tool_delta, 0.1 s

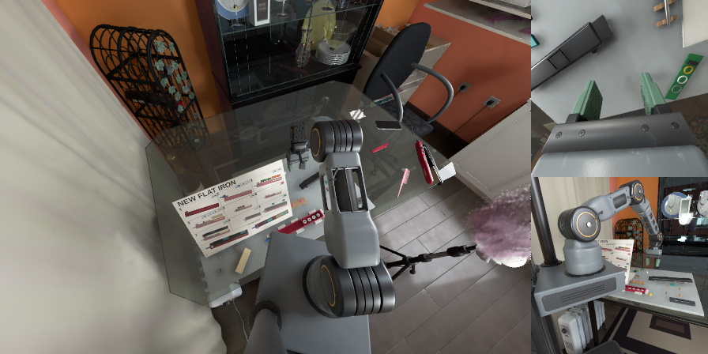R 153 730 518, 6 98 -19, -97 1 -26, 59. Base. Head 12 58. Camera 828, 0 85 53, 100 0 0

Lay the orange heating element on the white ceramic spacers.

R453533493498494507500 B500500500
